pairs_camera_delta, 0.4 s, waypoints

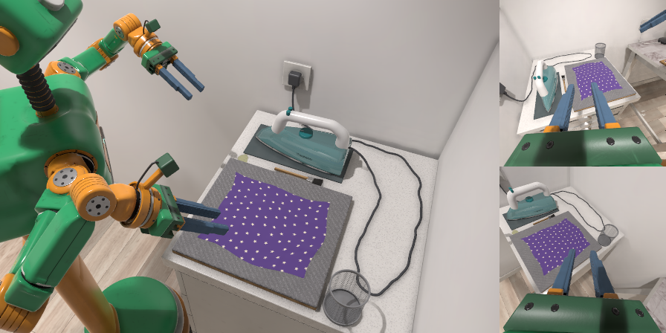R -59 97 708, 70 24 68, 41 64 -65, 28. L -138 -186 976, 72 70 -5, -60 57 -56, 32. Camera 853, 0 -67 -74

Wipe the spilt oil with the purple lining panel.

R: position x=+97 y=+26 z=+84 rotation rx=+0.6 ry=+10.9 rz=+13.5 | L: position x=+46 y=+91 z=+16 rotation rx=+5.1 ry=-8.0 rz=+0.3
